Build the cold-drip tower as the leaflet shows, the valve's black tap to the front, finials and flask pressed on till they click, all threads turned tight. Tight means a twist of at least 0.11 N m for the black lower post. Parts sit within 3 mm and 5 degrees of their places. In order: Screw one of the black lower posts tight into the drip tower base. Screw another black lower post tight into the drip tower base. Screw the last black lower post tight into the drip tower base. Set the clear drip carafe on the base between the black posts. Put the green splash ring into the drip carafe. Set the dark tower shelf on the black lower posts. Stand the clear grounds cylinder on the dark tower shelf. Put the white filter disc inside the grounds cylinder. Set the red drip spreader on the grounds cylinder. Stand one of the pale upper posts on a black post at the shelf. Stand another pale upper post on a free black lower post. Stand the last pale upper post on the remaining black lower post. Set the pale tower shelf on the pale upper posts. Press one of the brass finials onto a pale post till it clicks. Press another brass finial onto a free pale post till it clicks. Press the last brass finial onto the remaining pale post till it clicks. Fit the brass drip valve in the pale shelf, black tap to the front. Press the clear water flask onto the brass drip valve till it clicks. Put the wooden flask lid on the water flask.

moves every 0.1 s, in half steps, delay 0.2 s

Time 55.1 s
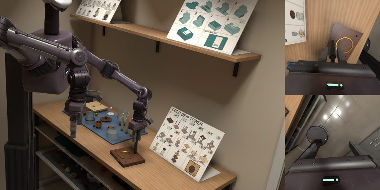C519 R450651544500600500498500400110e380556528 L513726678499600500429500430029e461637726

L496418502e524438519
L497422506500498500505e521436520
L498438516500496500500e513446521
L497458541500492502500e502452530
L499472577500484502500e489452546
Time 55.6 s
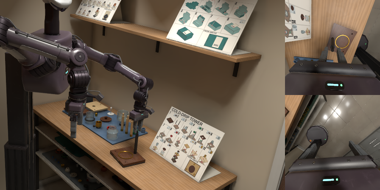C519 R450651544500600500498500400110e380556528 L513708678500600500430500429029e466621733

L502484600500478500500e479448557
L499494611498474500500e471456558
L500498613498474500500e464474553
L501502613500474500500
L501504613502474500500
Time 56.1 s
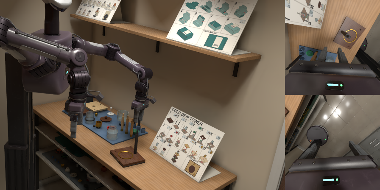C519 R450651544500600500498500400110e380556528 L514702702499600500444499417034e459610748

L501506611500474500500
L501504611500476500500
L501504611500476500500
L501506611500474498500
L499506611502474498500
